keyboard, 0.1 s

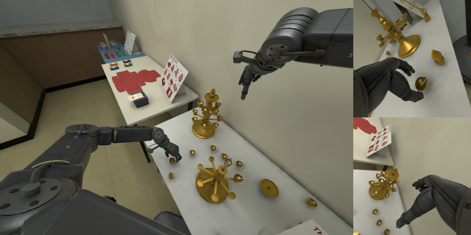R 238 233 369, 0 100 0, 32 0 95, 81, tips 13 -10 103, 18 89 104, 3 90 105, -11 90 102, -24 88 86. L -24 667 313, 0 100 0, -92 0 39, 50, tips 12 -8 105, 20 -71 106, 6 -71 105, -9 -34 55, -18 -33 50. Base. Camera 1439, 0 72 70, 100 0 0

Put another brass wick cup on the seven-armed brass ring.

L> f2 s1
